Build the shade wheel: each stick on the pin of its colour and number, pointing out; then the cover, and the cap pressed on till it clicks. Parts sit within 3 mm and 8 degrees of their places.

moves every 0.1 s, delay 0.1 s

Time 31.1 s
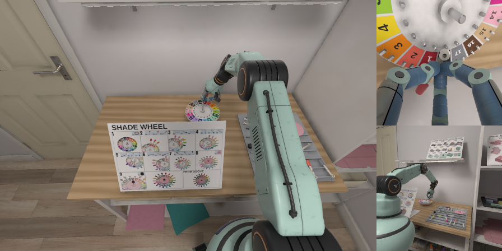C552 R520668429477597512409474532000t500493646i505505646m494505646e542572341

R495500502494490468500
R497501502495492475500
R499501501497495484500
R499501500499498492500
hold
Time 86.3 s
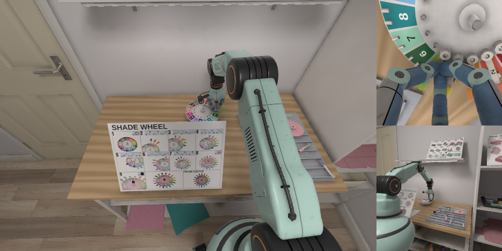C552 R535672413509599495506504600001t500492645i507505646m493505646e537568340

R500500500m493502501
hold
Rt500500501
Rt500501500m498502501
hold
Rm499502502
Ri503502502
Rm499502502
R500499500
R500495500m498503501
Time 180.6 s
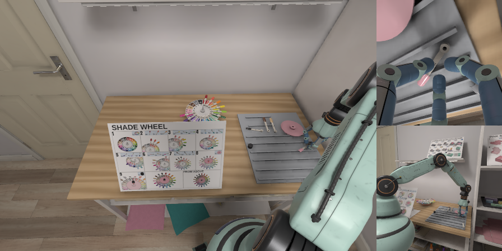C552 R642678362494599488553493415016t500484647i514508647m486508647e599562320

R500507501
hold
hold
Rt500505500i495498500m504498500
hold
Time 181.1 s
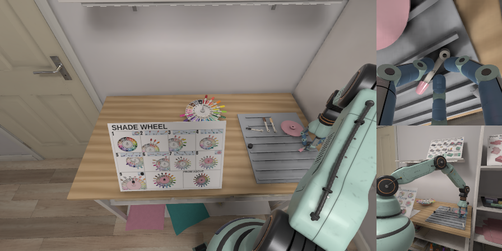C552 R642681362496599486552490416016t500484647i514508647m486508647e599564320

Rt500505500i495497500m504497500
Rt500505500i495497500m505497500
Rt500505500i495497500
Rt500505500i494497499m505497500
R500500500499500500500t500505500m505497500
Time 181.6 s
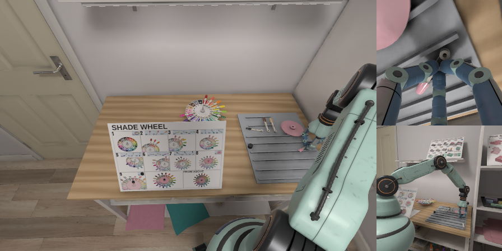C552 R642681362496599486552490416001t500492647i507505648m492505647e599564320

Rt500510494i485491490m514492491
Rt500520487i474484479m526485479
R500501499t500527480i466479468m533480468
hold
hold
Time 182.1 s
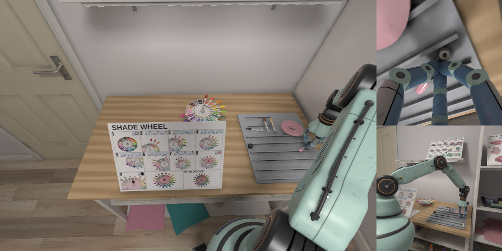C552 R642680362496599485552489416000t500493647i505505647m495504647e599564321

hold
hold
hold
R500497500
R500493500
R500488500
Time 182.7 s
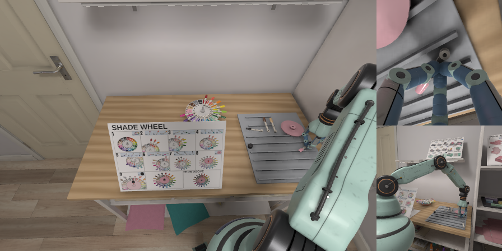C552 R642679362496599485553489416000t500493647i505504647m495505647e599563320

R500486500
R500491500
R500497500
hold
hold
R499494501
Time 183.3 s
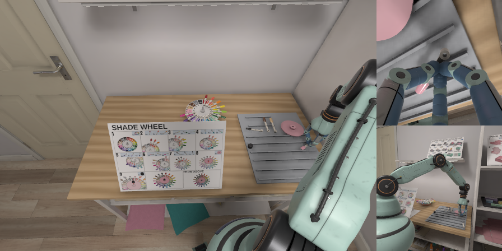C552 R642675362496599485553489416000t500493647i505504647m495505647e598560319

R497487501500497500500
R491478503501489501500
R483472506501481503500
R474470509502471505500
R467472512502462506500
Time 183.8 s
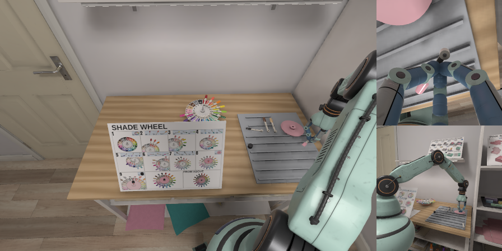C552 R636665364497599486570492429000t500493647i505504647m495505647e591551317

R462475514502457506500
R461479514502455506500i468480469
R461483514503455506500
R461487514503455506500
R461489514502455506500
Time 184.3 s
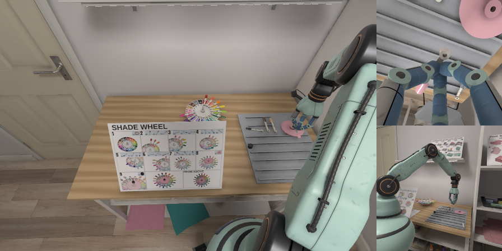C552 R615653371498599489600503503000t500493647i505505647m495505647e578541317

R460490515502454505500
R460492514502454505500
R460492514502453505500
R460494514502454505500
R460495514502454505500
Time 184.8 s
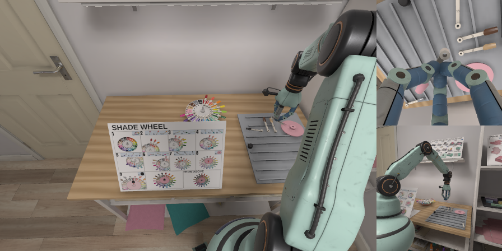C552 R593648379498600491560508580000t500493647i505505647m495505647e566537317

R460497514502454504500
R460498515502454503500
R460499515502453503500
R461499514502454503500
R461500514502454503500
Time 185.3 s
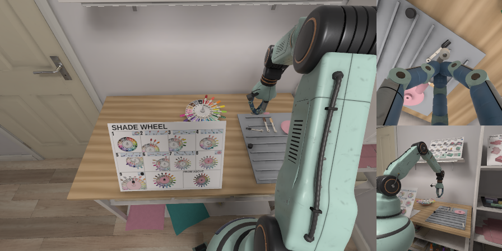C552 R569646388499600494467505594000t500493647i505505647m495505647e556536319

R460502515502453503500
R460503514502454503500
R460503514502454502500
R460503515502454502500
R460505515502454502500
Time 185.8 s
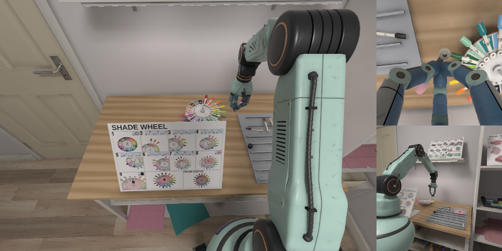C552 R549647395499600497409501542000t500493647i505505647m495505647e546540323

R460507514502453501500
R461507514502454500500
R460508514502454501500
R460509514502454501500
R461512514502455500500
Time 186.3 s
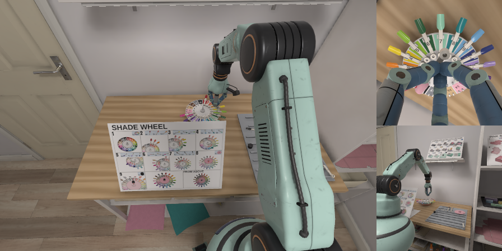C552 R524652404499600500414499449000t500493647i505505647m495505647e535547328

R461514514502454499500
R461517514502454499500
R462520514502456500500
R469523512501464500500
R477524509501473499500
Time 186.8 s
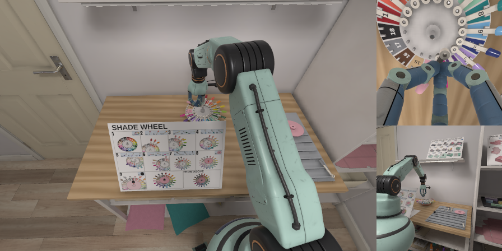C552 R505661411500600502474502403000t500493647i505505647m495505647e525561334

R487521505501484500500
R494515502501493500500
R498508501
R500502500
hold
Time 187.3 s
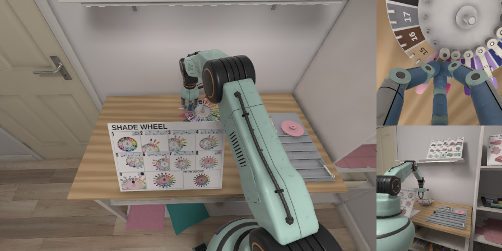C552 R500669413501600503495503400000t500493647i505505647m495505647e522567336

hold
R500502500
R499503500500499500500
R499503500
R500502500
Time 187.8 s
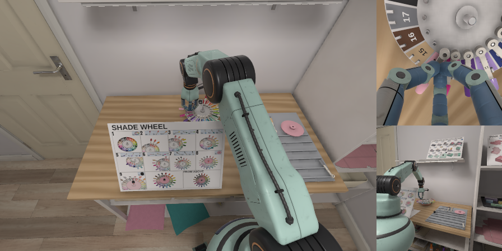C552 R500670412500600503496503400000t500493647i505505647m495505647e522567336

R500503500
R500504500
R500505500
R500505500
hold
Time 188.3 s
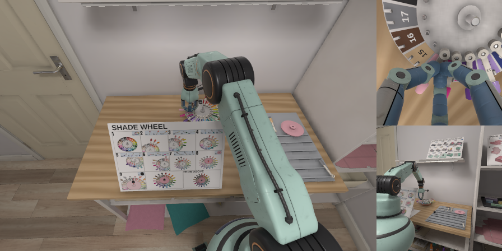C552 R500672412500600503496503400000t500493647i505505647m495505647e522568337

R500501500m531480470
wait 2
Rt500524483i471481473m528482474
Rt500513491i484489486m516489486
Rt500498498i501499497m500499497
Rt500493500i507503500m493503500
Rt500492501
Rt500494501
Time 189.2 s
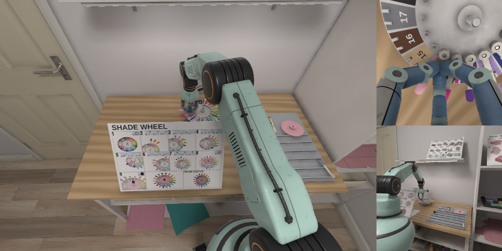C552 R500672412500600503496503400007t500488646i509506646m491506646e522568337

Rt500498501
Ri502501501
Rt500501500
Ri503501500
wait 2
Ri503501501
R500497500
R501492500
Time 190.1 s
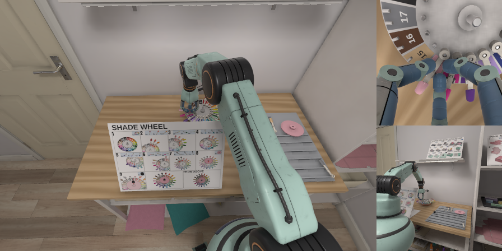C552 R500672412500600503496503400012t500486647i512507646m488508646e522568336

R506485499500502500500i501500501
R516478496500506500500i499499500
R530475493501511500500t500498500i500501500m498501500
R543477491502516500500i500501500
R552481489502520500500i501501500
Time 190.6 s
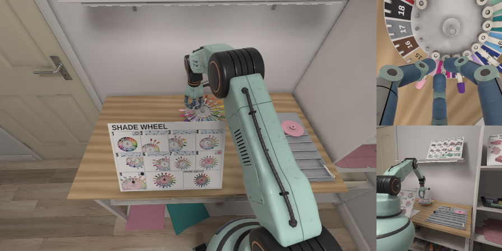C552 R513661410501600505479505402015t500485647i513508647m487508646e529555332

R554486488502521500500
R555490488502521500500
R556493488503521500500
R556495488503521500500
R556496488503521501500
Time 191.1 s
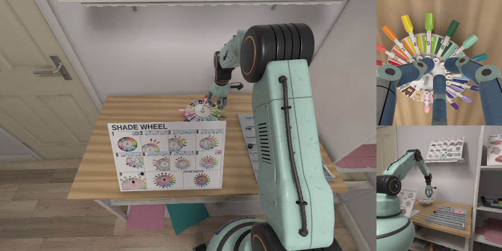C552 R540656404502600510446509416016t500484647i514508647m486508646e543543326

R557499488503522501500
R556501488502522501500
R556503488503522501500
R556506488503521501500
R555509488503520501500
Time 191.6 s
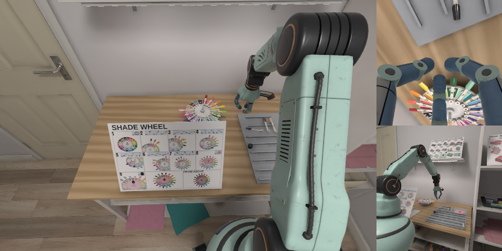C552 R575656397505599514414511450016t500484647i514508647m486508647e558539322

R554513488503520502500
R554517488503521502500
R552521490504520502500
R546525491503517501500
R534527493502513501500
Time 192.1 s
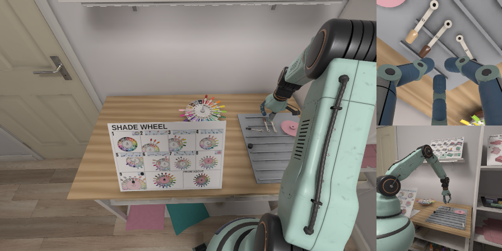C552 R601665392506598518402509483016t500484647i514508647m486508647e573545323

R520525495502508500500
R510519497501504500500
R503511499
hold
hold
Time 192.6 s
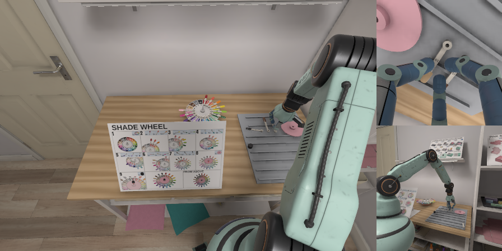C552 R610675390507598519401508493016t500484647i514508647m486508647e577550325

hold
R500502500
R500505500
R500510500500500499500
R500512500
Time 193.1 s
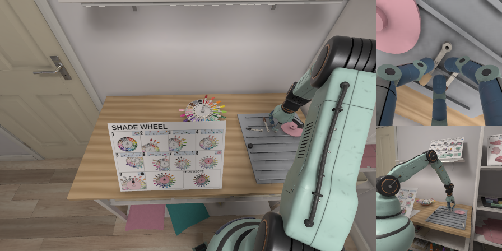C552 R610677390507598518401509493016t500484647i514508647m486508647e577552326

R500510500
R499506499
R499503499
R500501500
hold
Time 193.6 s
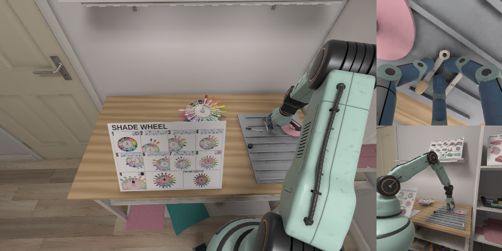C552 R609681389508598519401509493016t500484647i514508647m486508647e578554327

Rt500505500i495497500m504497500
hold
Rt500505500m504497500
Rt500505500i495497500m505497500
Rt500506500i495497500
Rt500500499i495497500
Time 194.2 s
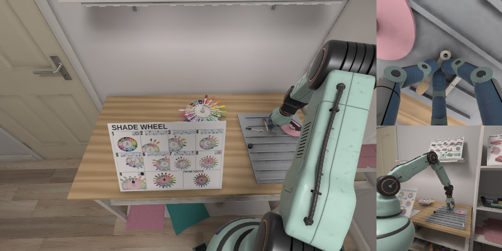C552 R609681390508598519401509493005t500490647i509506647m491506647e578553327

Rt500505497i493495496m507496496
Rt500516491i480487485m520488486
Rt500526484i470482473m530483474
Rt500527482i469481470m532481471
hold
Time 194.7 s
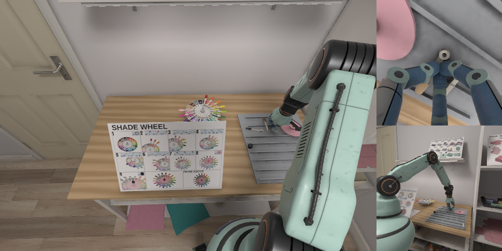C552 R609680390508598519401509493000t500493646i505504647m495505646e578553327

hold
Rm530481472
hold
R500500500
R500497500
R500493500
R500488500
R500486500
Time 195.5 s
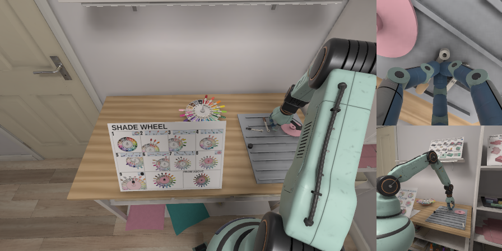C552 R609677390508598519401509493000t500493646i505504647m495505646e577552326

R500491500
R500497500
hold
hold
R497495502
R492490504500499500500
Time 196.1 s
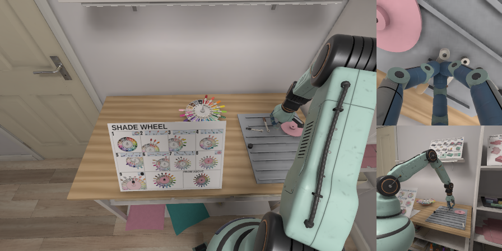C552 R609674390508598519401509493000t500493646i505504647m495505646e576550325

R482487510499496499500
R470486517499494499500
R458485524499492499500
R450487528498490499500
R446489529498489498500
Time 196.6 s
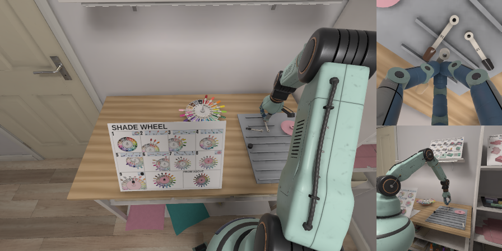C552 R590667400507598517403511480000t500493646i505504647m495505646e566548327

R446491528498488498500
R445493526498487499500
R443494526498486499500
R443495524498486499500
R442497522497486499500
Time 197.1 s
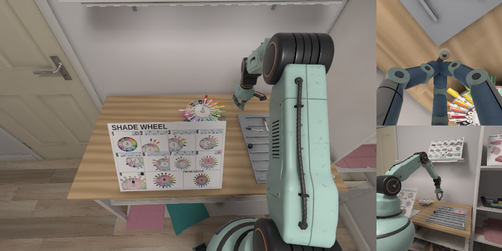C552 R560663414507599515411513457000t500493646i505504647m495505646e550553332

R440498521497484499500
R441500518498483499500
R440501513498482499500
R438502510497480499500
R439504504497478499500
